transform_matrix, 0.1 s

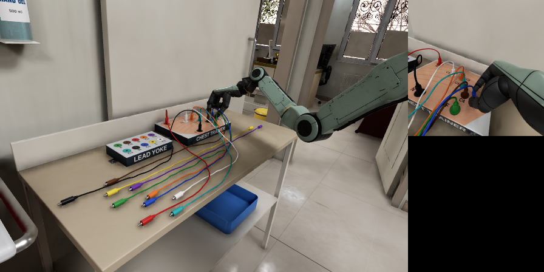R 769 109 71, -2 40 -92, 93 35 13, 8, tips 19 36 148, 21 76 150, 8 53 89, -13 48 79. Base. Camera -114 749 424, 76 -52 -40, -53 -85 9
matrix: -0.369 0.929 -0.018 0.769 0.848 0.345 0.402 0.109 0.380 0.133 -0.915 0.071; gripper: 0.008; thumb: 0.019 0.036 0.148; index: 0.021 0.076 0.150; middle: 0.008 0.053 0.089; ring: -0.013 0.048 0.079
base: 0.000 0.000 0.000

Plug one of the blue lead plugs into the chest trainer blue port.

matrix: -0.369 0.929 -0.019 0.770 0.848 0.345 0.403 0.109 0.381 0.132 -0.915 0.070; gripper: 0.002; thumb: 0.019 0.040 0.148; index: 0.021 0.071 0.150; middle: 0.008 0.053 0.088; ring: -0.013 0.048 0.080
